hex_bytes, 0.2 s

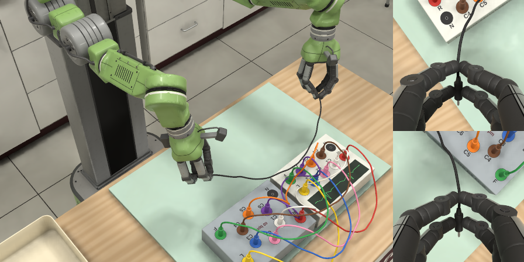R 1 914 689, 27 96 -3, -11 0 -99, 0, tips 18 -5 147, 18 6 147, -18 11 147, -18 -11 147. L 306 913 954, 3 96 -27, -99 0 -11, 0, tips 18 6 147, 18 -6 147, -18 -11 147, -18 11 147. Base. Camera 1082, -1 75 67, 100 1 0

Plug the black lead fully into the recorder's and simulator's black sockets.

98184479D74791FA02FFF80080080080080080080080080080080080093677978A8D09145BEFF7800800800800800800800800800800800800800800800
